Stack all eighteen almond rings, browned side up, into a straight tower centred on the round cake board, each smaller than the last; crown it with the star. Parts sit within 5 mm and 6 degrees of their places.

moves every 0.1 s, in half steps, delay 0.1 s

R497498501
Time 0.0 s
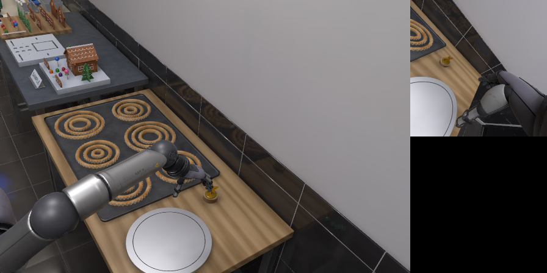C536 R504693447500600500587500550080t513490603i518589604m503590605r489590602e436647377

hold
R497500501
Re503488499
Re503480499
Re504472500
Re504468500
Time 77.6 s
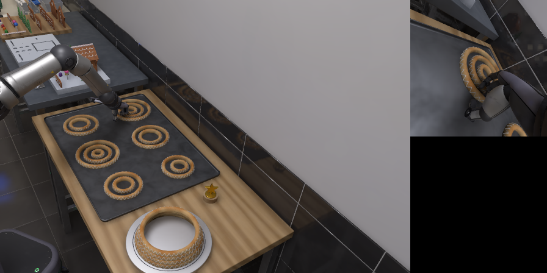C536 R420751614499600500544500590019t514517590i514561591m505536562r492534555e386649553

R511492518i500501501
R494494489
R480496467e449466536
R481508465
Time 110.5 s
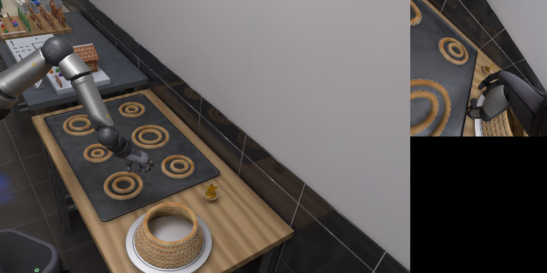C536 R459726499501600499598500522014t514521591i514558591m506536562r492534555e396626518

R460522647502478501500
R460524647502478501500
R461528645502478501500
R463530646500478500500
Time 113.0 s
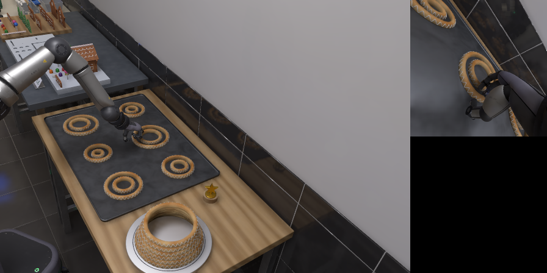C536 R441748570500600500582500557014t514521591i514558591m506536562r492534555e381643554

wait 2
R499510502
R505522504
R516522514
R528512521
R525500518
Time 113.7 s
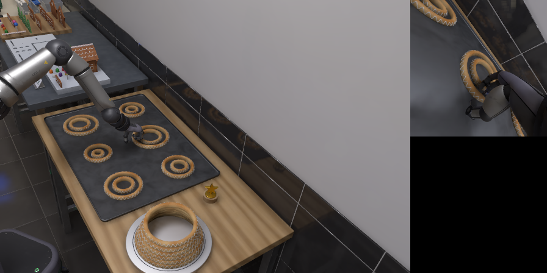C536 R442750571500600500582500557014t514521591i514558591m506536562r492534555e382646554

R514494508
R494492495
R478496486
R474510484
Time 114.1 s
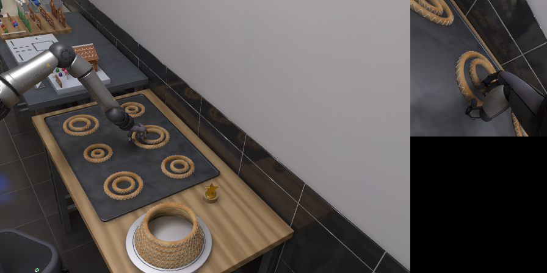C536 R445751573500600500582500557014t514521591i514558591m506536562r492534555e385646553

R483522490
R492522494
R496514498
hold
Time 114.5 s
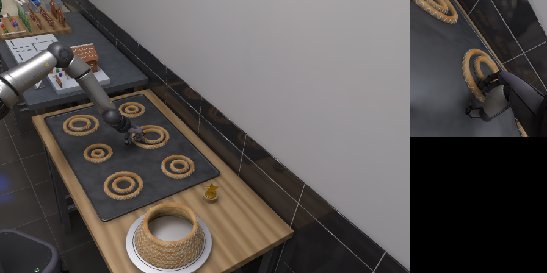C536 R443753571500600500582500557014t514521591i514558591m506536562r492534555e383648555

hold
hold
hold
Rt501505500i501496501
hold
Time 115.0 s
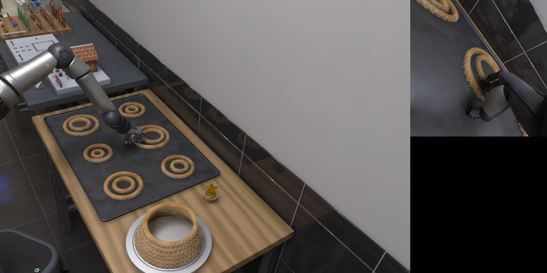C536 R442754571500600500582500557014t514521591i514558591m506536562r492534555e383649555

Ri500495501
Ri500495500
Rt500501500i500495500
Rt500501500i500501500
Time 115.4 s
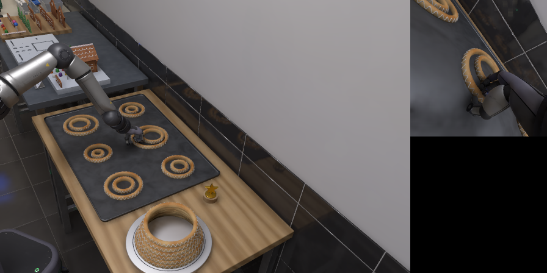C536 R442753571500600500582500557006t515525591i515552591m506536562r492534555e383649555

Rt500498500i500499500
Rt500502498i501496498m500500499r500500499
Rt501507496i502491496m500500497r500500497
Rt501510495i502490495
R498492499m500500497
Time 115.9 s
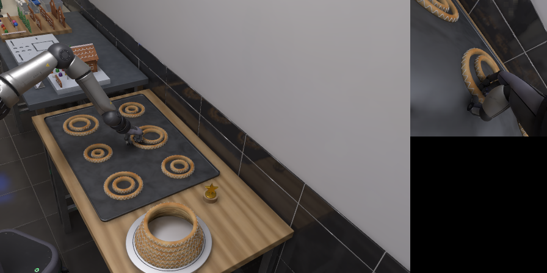C536 R442754571500600500582500557004t515526589i516550591m506536560r492534553e383649555

R498482499t501510496i502489495m500500497r500500498
R498460499r500500498
R498438499t501511496m500500497r500500498
R501412494500502500500t500511495i499489494r500500498e492424468
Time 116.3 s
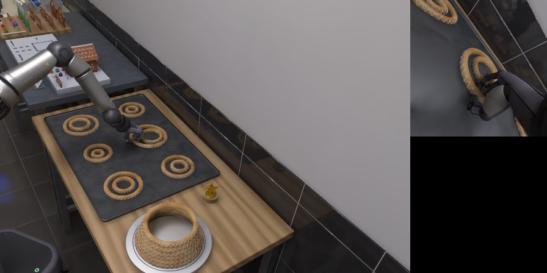C536 R442751571500600500582500557004t515527590i519550592m506536557r492534551e383647554

R503392484500506500500
R510388458500512500500i499488492m500501498r500500498
R517402424500516500500
R525422395500518500500
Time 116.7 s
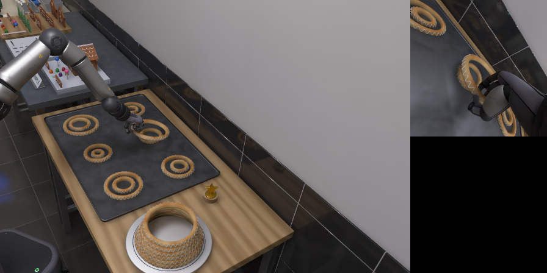C536 R444735568500600500584500554004t514527590i515550592m506537554r492534549e381633548

R529436377500520500500t502510496m500501499r500501499
R531444372500520500500
R530448369500520500500e518454412
R530450369500520500500e517460404
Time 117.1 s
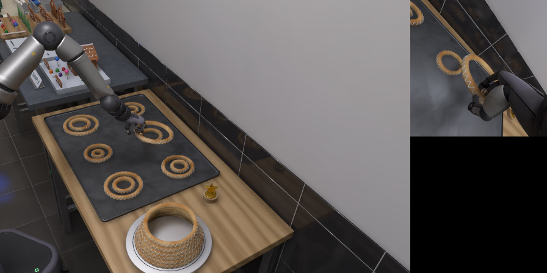C536 R449724549500600500589500545004t515527590i515550592m506538553r492535548e384622535

R531452367500522500500r499501499
R533454368500522500500e512470396
R534458366500522500500e507480420
R534462366498520499500e504494462
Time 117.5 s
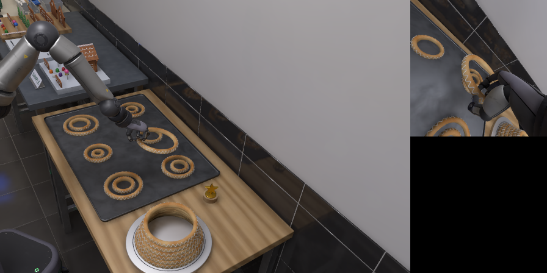C536 R454717528500600500594500534004t515527590i515550592m506538553r491536547e386616519

R533466363498520499500e509510504
R533470363498520499500e517520516
R533474363500520500500
R536478362500520500500
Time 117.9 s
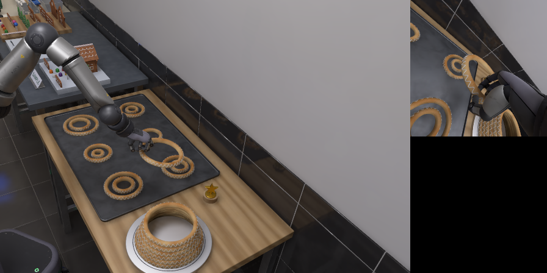C536 R460712506500600500597500523004t515527590i515550592m506538553r491536547e387616515

R534484362500522500500
R535488360498522499500
R534492362498522499500
R536496362498520499500
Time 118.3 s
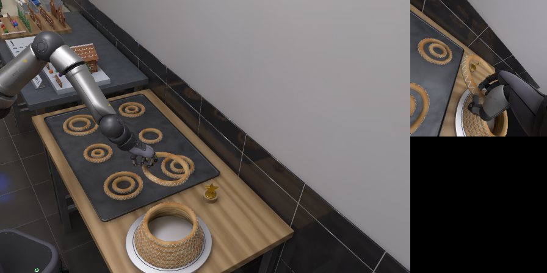C536 R466710484499600500599500512004t515527590i515550592m506538553r491536547e393620511

R534500362498520499500e543550438
R534502362498520499500e545560444
R533502363499520497500e546572446
R527512381499520497500t502509497i503487491e540570450
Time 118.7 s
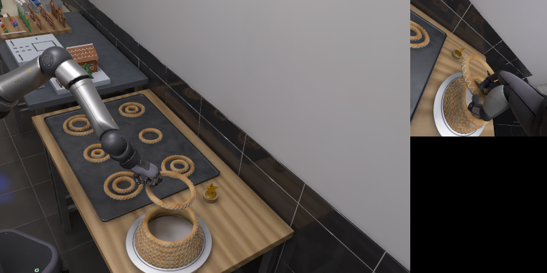C536 R472710462499600500600501501004t515527590i515550592m506538553r491536547e400628503

R517532409499518497500
R502550442
R490564469498508499500
R483566488
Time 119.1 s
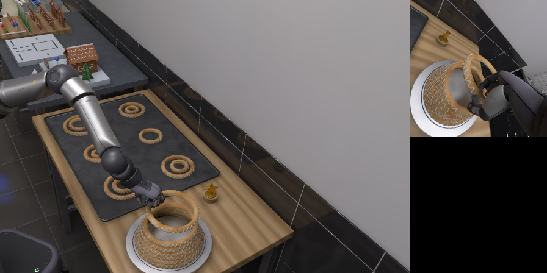C536 R475715447500600500600500492005t515527590i515550592m506538553r491536547e405638496

R486560498500502500500
R488550501
R492536503
R495524502
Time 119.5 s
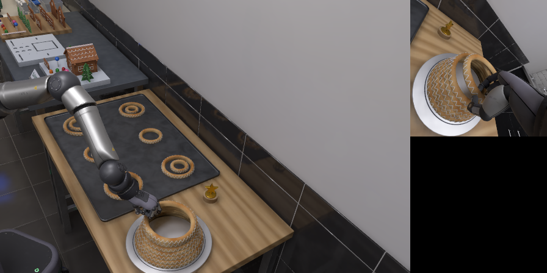C536 R473725446500600500600500491005t515527590i515550592m506538553r491536547e406642493

hold
hold
hold
hold
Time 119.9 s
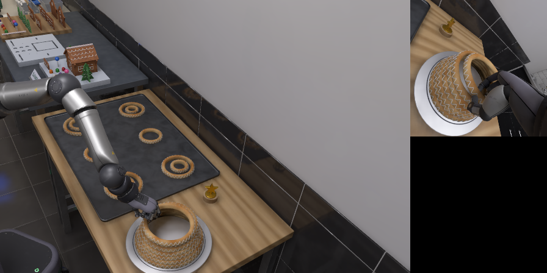C536 R472727446500600500600500491005t515526591i515549592m506538553r491536547e407643492

hold
hold
R498498504
hold
hold
R498496504
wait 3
R499500513500508500500i502489492
R500504524500516500500t500508497i502490493
